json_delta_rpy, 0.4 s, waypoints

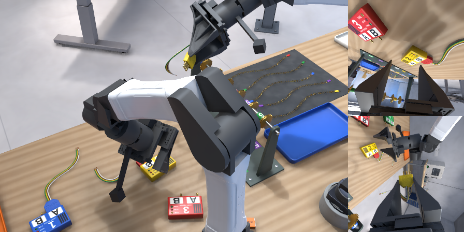R 380 137 280, 20 88 -44, -10 47 88, 34. L 336 294 59, 6 -57 -82, 94 30 -15, 68. Camera -134 586 757, 57 -43 -70, -61 -79 -1

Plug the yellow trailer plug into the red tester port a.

{"right": {"position": {"x": -0.1, "y": 0.2, "z": 0.0}, "grip": 0.32}, "left": {"position": {"x": -25.0, "y": 8.7, "z": 7.7}, "rotation": {"roll": 5.9, "pitch": 12.5, "yaw": 24.4}}}
